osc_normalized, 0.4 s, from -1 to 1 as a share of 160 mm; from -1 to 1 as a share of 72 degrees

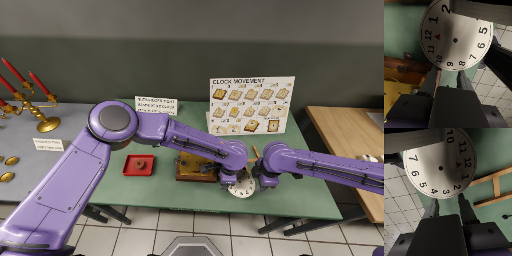R 363 -264 72, 0 -1 -100, 100 -6 0, 44. L 372 -125 71, 0 1 -100, -100 6 0, 44. Base. Head 0 50. Camera 126 -1 696, 64 0 -77, 0 -100 0

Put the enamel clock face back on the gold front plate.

[0.201, 0.271, 0.258, 0.000, 0.000, 0.000, 0.07, 0.199, 0.271, 0.265, 0.000, 0.000, 0.000, 0.07, 0.000, 0.000, 0.000, 0.000, 0.000]
